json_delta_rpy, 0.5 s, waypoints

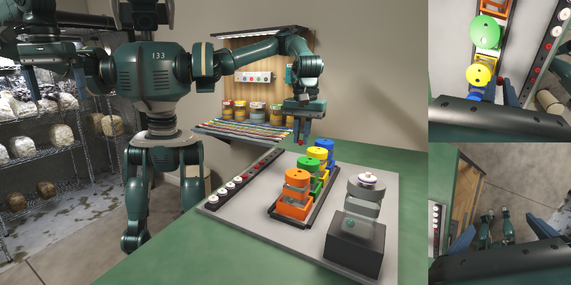R 398 -124 316, 0 0 -100, 0 -100 0, 110. L 284 515 150, 1 -1 -100, -55 -84 0, 15. Base. Camera 973 294 390, -94 -6 -34, -5 100 -3

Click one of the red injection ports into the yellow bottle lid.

{"right": {"position": {"x": 0.1, "y": 0.3, "z": 0.0}}, "left": {"position": {"x": 9.5, "y": 51.5, "z": 6.2}, "rotation": {"roll": 0.2, "pitch": 0.0, "yaw": -0.1}, "grip": 0.08}, "base": {"forward": -0.1, "left": 0.1, "turn_left": 0.0}}
